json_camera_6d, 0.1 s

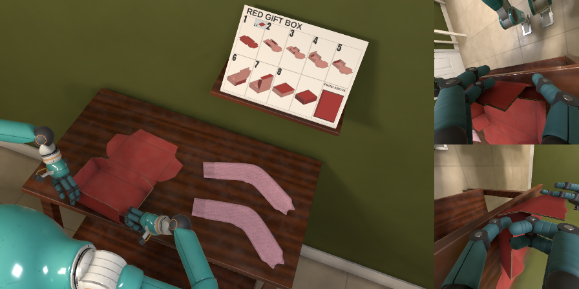R -303 272 1601, -80 6 60, -44 -74 -50, 0, tips 0 -1 146, 12 11 108, -12 12 108. L -509 183 1604, 25 89 38, -72 -9 69, 67, tips 0 53 146, 12 -36 147, -12 -27 145. Base. Camera 1455, 13 -66 -74
{"right": {"position": [-0.303, 0.272, 1.601], "rotation": [-0.413, 0.666, -0.622, -0.439, -0.743, -0.505], "gripper": 0.000, "thumb": [0.000, -0.001, 0.146], "index": [0.012, 0.011, 0.108], "middle": [-0.012, 0.012, 0.108]}, "left": {"position": [-0.509, 0.183, 1.604], "rotation": [-0.646, 0.441, -0.623, -0.722, -0.090, 0.686], "gripper": 0.067, "thumb": [0.000, 0.053, 0.146], "index": [0.012, -0.036, 0.147], "middle": [-0.012, -0.027, 0.145]}, "base": [0.000, 0.000, 0.000]}

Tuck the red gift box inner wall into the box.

{"right": {"position": [-0.299, 0.273, 1.601], "rotation": [-0.441, 0.651, -0.618, -0.427, -0.758, -0.493], "gripper": 0.000, "thumb": [0.000, 0.000, 0.146], "index": [0.012, 0.012, 0.108], "middle": [-0.012, 0.012, 0.108]}, "left": {"position": [-0.518, 0.180, 1.609], "rotation": [-0.674, 0.448, -0.587, -0.708, -0.164, 0.687], "gripper": 0.088, "thumb": [0.000, 0.054, 0.146], "index": [0.012, -0.053, 0.147], "middle": [-0.012, -0.053, 0.147]}, "base": [0.000, 0.000, 0.000]}
